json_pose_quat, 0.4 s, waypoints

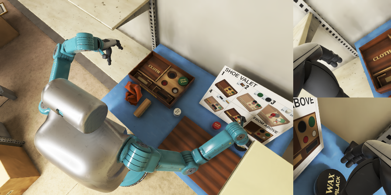R 426 -689 54, 17 -4 -98, -25 -97 0, 84, tips 15 -3 124, 21 96 125, 4 96 125. L 500 133 326, 0 0 -100, -100 0 0, 96, tips 15 12 123, 21 -106 124, 4 -106 125. Base. Camera 123 -355 987, 31 28 -91, 47 -87 -11
{"right": {"position": [0.426, -0.689, 0.054], "rotation": [0.011, 0.988, -0.125, 0.088], "gripper": 0.084, "thumb": [0.015, -0.003, 0.124], "index": [0.021, 0.096, 0.125], "middle": [0.004, 0.096, 0.125]}, "left": {"position": [0.500, 0.133, 0.326], "rotation": [0.000, 0.707, -0.707, 0.000], "gripper": 0.096, "thumb": [0.015, 0.012, 0.123], "index": [0.021, -0.106, 0.124], "middle": [0.004, -0.106, 0.125]}, "base": [0.000, 0.000, 0.000]}

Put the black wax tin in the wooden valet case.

{"right": {"position": [0.424, -0.689, 0.027], "gripper": 0.083}, "left": {"position": [0.500, 0.132, 0.326]}}
